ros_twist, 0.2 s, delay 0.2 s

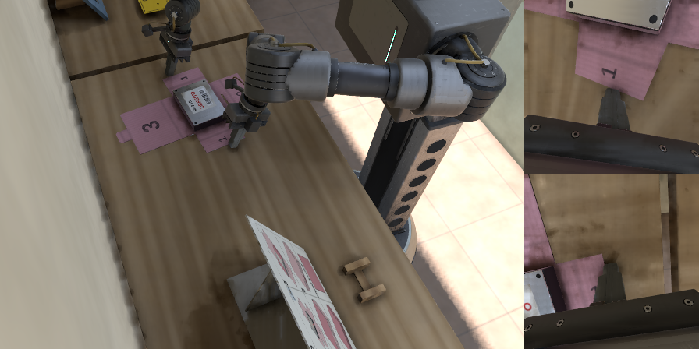R 558 -330 14, 29 5 -96, 17 -98 0, 0. L 455 -22 15, 39 8 -92, -90 -16 -39, 0. Base. Camera 690 766 1062, -22 -52 -82, -95 32 4

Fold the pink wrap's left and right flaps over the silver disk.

right_twist: {linear: {x: -0.001, y: 0.003, z: 0.036}, angular: {x: 0.00, y: 0.00, z: 0.00}}
right_gripper: {position: 0.000}
left_twist: {linear: {x: -0.004, y: -0.002, z: 0.034}, angular: {x: -0.02, y: 0.02, z: -0.03}}
left_gripper: {position: 0.000}
cmd_vel: {linear: {x: 0.000, y: 0.000}, angular: {z: 0.00}}
